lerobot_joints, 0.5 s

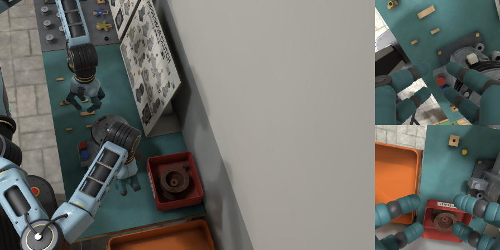R joints 114 82 -101 126 -80 99 129, 369 -315 237, 0 0 -100, -9 100 0, 32, tips 19 -24 109, 19 24 109, -19 24 110, -19 -24 109. L joints 117 15 -107 112 -68 73 57, 349 -16 203, 1 0 -100, 85 -53 1, 18, tips 19 18 130, 19 -16 129, -19 -16 129, -19 16 129. Torso joints 697. Base. Camera 135 -960 1553, 30 48 -82, 93 -35 13
{"right_j1.pos": 113.9, "right_j2.pos": 81.8, "right_j3.pos": -100.6, "right_j4.pos": 125.7, "right_j5.pos": -79.5, "right_j6.pos": 98.6, "right_j7.pos": 129.3, "right_grip.pos": 29, "right_thumb_x.pos": 18.6, "right_thumb_y.pos": -24.5, "right_thumb_z.pos": 109.1, "right_index_x.pos": 18.6, "right_index_y.pos": 24.0, "right_index_z.pos": 109.0, "right_middle_x.pos": -18.6, "right_middle_y.pos": 24.2, "right_middle_z.pos": 109.5, "right_ring_x.pos": -18.6, "right_ring_y.pos": -23.7, "right_ring_z.pos": 108.6, "left_j1.pos": 117.4, "left_j2.pos": 14.9, "left_j3.pos": -106.6, "left_j4.pos": 111.5, "left_j5.pos": -68.3, "left_j6.pos": 72.6, "left_j7.pos": 57.3, "left_grip.pos": 16, "left_thumb_x.pos": 18.6, "left_thumb_y.pos": 18.1, "left_thumb_z.pos": 129.6, "left_index_x.pos": 18.6, "left_index_y.pos": -16.1, "left_index_z.pos": 128.8, "left_middle_x.pos": -18.6, "left_middle_y.pos": -16.2, "left_middle_z.pos": 128.8, "left_ring_x.pos": -18.6, "left_ring_y.pos": 15.9, "left_ring_z.pos": 128.8, "t1.pos": 697.4, "forward.pos": 0.0, "left.pos": 0.0, "turn_left.pos": 0.0}

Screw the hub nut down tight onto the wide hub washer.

{"right_j1.pos": 114.0, "right_j2.pos": 81.8, "right_j3.pos": -100.6, "right_j4.pos": 125.6, "right_j5.pos": -79.5, "right_j6.pos": 98.8, "right_j7.pos": 129.4, "right_grip.pos": 29, "right_thumb_x.pos": 18.6, "right_thumb_y.pos": -24.6, "right_thumb_z.pos": 109.2, "right_index_x.pos": 18.6, "right_index_y.pos": 24.2, "right_index_z.pos": 109.0, "right_middle_x.pos": -18.6, "right_middle_y.pos": 24.1, "right_middle_z.pos": 109.7, "right_ring_x.pos": -18.6, "right_ring_y.pos": -24.3, "right_ring_z.pos": 108.3, "left_j1.pos": 119.0, "left_j2.pos": 19.6, "left_j3.pos": -117.4, "left_j4.pos": 119.2, "left_j5.pos": -72.2, "left_j6.pos": 63.3, "left_j7.pos": 94.6, "left_grip.pos": 26, "left_thumb_x.pos": 18.6, "left_thumb_y.pos": 22.8, "left_thumb_z.pos": 131.1, "left_index_x.pos": 18.6, "left_index_y.pos": -22.7, "left_index_z.pos": 130.9, "left_middle_x.pos": -18.6, "left_middle_y.pos": -22.8, "left_middle_z.pos": 130.8, "left_ring_x.pos": -18.6, "left_ring_y.pos": 22.5, "left_ring_z.pos": 130.9, "t1.pos": 696.5, "forward.pos": -0.1, "left.pos": 0.1, "turn_left.pos": 0.0}
